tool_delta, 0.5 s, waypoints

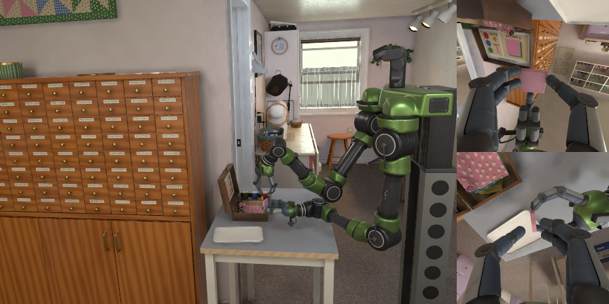R 150 606 1701, 0 100 0, 87 0 -49, 24, tips 0 -21 145, 12 20 147, -12 20 147. L 162 675 1694, -87 0 50, -50 0 -87, 39, tips 0 30 145, 12 -27 147, -12 -26 146. Base. Camera 1595, -1 23 97, 100 4 0

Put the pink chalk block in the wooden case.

R497502543500500500499t500500500i500500499m500500500 L500500500500500500485t500492498i500506499m500506499 B500500500
